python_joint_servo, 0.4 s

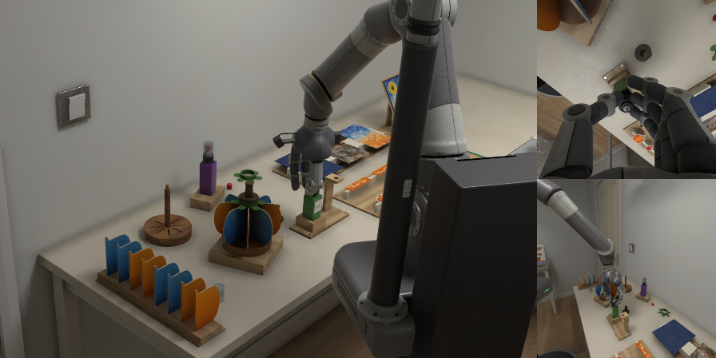R joints -2 19 11 119 -21 41 14, 545 95 130, 14 -1 -99, 99 -5 14, 10, tips 0 -17 175, 30 10 175, 0 16 177, -30 17 178. Torso joints 778. Base. Camera -1093 693 1050, 85 -26 -46, -26 -96 5
arm.servo_j([-0.043, 0.335, 0.198, 2.070, -0.374, 0.716, 0.244])
arm.gripper.move(0.010)
arm.move_thumb(0.000, -0.017, 0.175)
arm.move_index(0.030, 0.010, 0.175)
arm.move_middle(0.000, 0.016, 0.177)
arm.move_ring(-0.030, 0.017, 0.178)
torso.move(0.778)
base.move(0.000, 0.000, 0.000)

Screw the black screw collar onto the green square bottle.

arm.servo_j([-0.269, 0.392, -0.017, 1.978, -0.407, 0.836, 1.007])
arm.gripper.move(0.000)
arm.move_thumb(0.000, -0.009, 0.173)
arm.move_middle(0.000, 0.009, 0.175)
arm.move_ring(-0.030, 0.008, 0.175)
